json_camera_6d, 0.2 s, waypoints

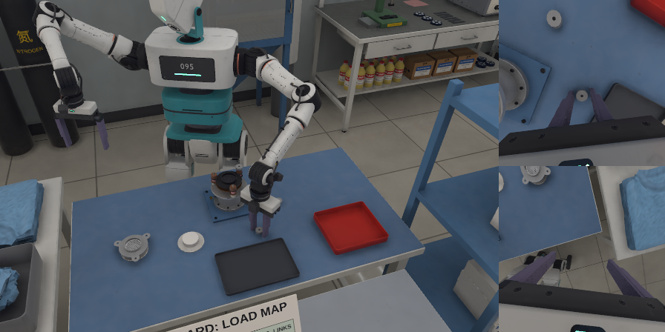R -575 -78 1423, 0 77 63, -99 -8 10, 128. L 35 223 1393, 0 77 64, 80 38 -47, 39. Base. Camera 1068, 0 -77 -63
{"right": {"position": [-0.575, -0.078, 1.423], "rotation": [-0.125, 0.630, -0.767, -0.992, -0.078, 0.098], "gripper": 0.128}, "left": {"position": [0.035, 0.223, 1.393], "rotation": [0.605, -0.508, 0.613, 0.796, 0.385, -0.467], "gripper": 0.039}, "base": [0.000, 0.000, 0.000]}

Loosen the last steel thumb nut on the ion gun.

{"right": {"position": [-0.576, -0.078, 1.423], "rotation": [-0.125, 0.630, -0.767, -0.992, -0.078, 0.098], "gripper": 0.128}, "left": {"position": [0.035, 0.213, 1.385], "rotation": [0.605, -0.508, 0.613, 0.796, 0.384, -0.467], "gripper": 0.039}, "base": [0.000, 0.000, 0.000]}
